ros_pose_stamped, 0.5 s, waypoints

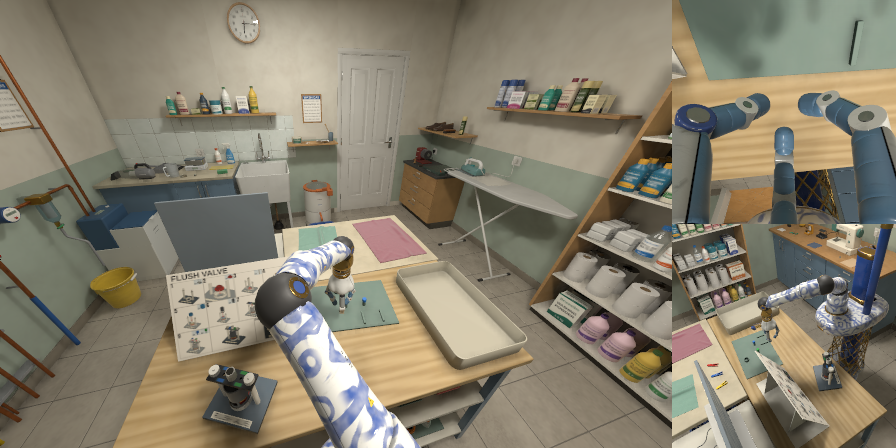R 559 -30 959, -1 1 -100, -66 -76 0, 28, tips 0 -22 146, 19 11 146, -19 11 147. Base. Camera 27 128 1624, 83 -22 -51, -25 -97 0
pose: {position: {x: 0.5594, y: -0.0298, z: 0.9586}, orientation: {x: -0.937, y: 0.350, z: 0.008, w: 0.002}}
gripper: {position: 0.0278}
thumb: {thumb_x: 0.0000, thumb_y: -0.0219, thumb_z: 0.1464}
index: {index_x: 0.0191, index_y: 0.0110, index_z: 0.1464}
middle: {middle_x: -0.0188, middle_y: 0.0110, middle_z: 0.1469}
base: {forward: 0.0000, left: 0.0000, turn_left: 0.000}

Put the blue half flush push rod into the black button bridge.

pose: {position: {x: 0.6298, y: -0.1490, z: 0.9160}, orientation: {x: -0.946, y: 0.325, z: 0.001, w: 0.002}}
gripper: {position: 0.0274}
thumb: {thumb_x: 0.0000, thumb_y: -0.0221, thumb_z: 0.1465}
index: {index_x: 0.0189, index_y: 0.0114, index_z: 0.1470}
middle: {middle_x: -0.0190, middle_y: 0.0112, middle_z: 0.1470}
base: {forward: 0.0000, left: 0.0001, turn_left: 0.000}
